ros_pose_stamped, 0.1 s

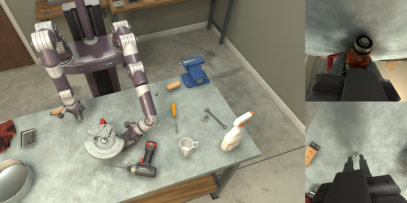R 369 -180 944, 0 0 -100, 59 81 0, 22. L 591 24 934, -7 -78 -62, 98 -18 11, 62. Base. Camera 1210 42 2007, -60 16 -78, 30 95 -3
right_pose: {position: {x: 0.3687, y: -0.1796, z: 0.9444}, orientation: {x: -0.310, y: -0.951, z: -0.001, w: 0.001}}
right_gripper: {position: 0.0219}
left_pose: {position: {x: 0.5907, y: 0.0236, z: 0.9338}, orientation: {x: 0.707, y: 0.558, z: -0.299, w: 0.315}}
left_gripper: {position: 0.0616}
base: {forward: 0.0000, left: 0.0000, turn_left: 0.000}

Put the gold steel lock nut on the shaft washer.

right_pose: {position: {x: 0.3687, y: -0.1806, z: 0.9382}, orientation: {x: -0.374, y: -0.928, z: -0.001, w: 0.001}}
left_pose: {position: {x: 0.5911, y: 0.0237, z: 0.9336}, orientation: {x: 0.707, y: 0.559, z: -0.299, w: 0.315}}
left_gripper: {position: 0.0516}
